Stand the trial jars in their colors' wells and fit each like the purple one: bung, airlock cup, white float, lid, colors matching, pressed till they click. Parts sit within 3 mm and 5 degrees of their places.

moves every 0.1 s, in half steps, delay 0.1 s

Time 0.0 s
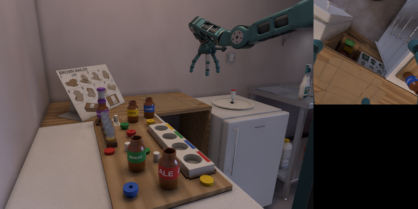C516 R564533529500600500408500460148t500416653i573542653m427542653e587491471

hold
R495500498500496500500t500506500i495497500m505497500
R485502497498488501500t500512500i490494500m510494500
R469504494496472502500i490494500m510494500
R451506490495456503500t500509500i491495500m509495500
R438510486495446503500t500506500i491495500m509495500
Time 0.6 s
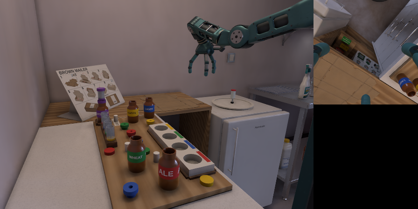C516 R557534527499600497420497440124t500429653i561535653m439535653e585490469

R432510484496440502500t500505500i491495500m509495500
R434510483496438502500t500505500i491495500m509495500
R434510483496438502500t500507500i491495500m509495500
R436510482496440502500t500508500i491495500m509495500
R435508481497440504500t500508500i490494500m510494500
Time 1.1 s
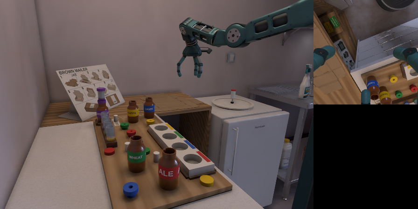C516 R541537523501600493458494409100t500438653i549528653m451528653e579489465

R435510481499440503500t500508500i490494500m510494500
R435510481499438503500t500508500i490494500m510494500
R437510480502438504500t500508500i490494500m510494500
R436510478502440504500t500508500i495497500m505497500
R437512475503440505500t500511500i495497500m505497500
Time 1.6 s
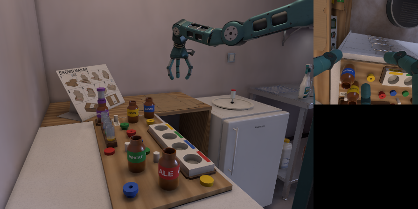C516 R523539517503600494518494402069t500452653i535520653m465520653e574487461

R437512475503440505500t500512500i496498500m504498500
R439514476506440506500t500501499i497498499m503498499
R438510474506442506500t500511497i484491495m516491495
R449510477506452506500t500504500i499500500m501500500
R465506485505468504500t500510498i491495497m509495497
